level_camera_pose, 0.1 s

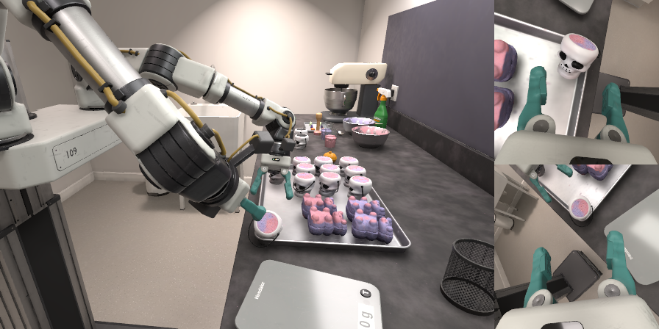R -16 225 420, 30 65 70, 74 30 -60, 72. L 58 318 620, -15 76 -64, -99 -10 11, 72. Camera 412, 0 37 93, 100 1 0
R496556355530565570574530440072 L515579405485576436401490511072

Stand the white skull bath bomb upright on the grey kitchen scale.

R496556355530565570574530441072 L514581404485576436401490511072
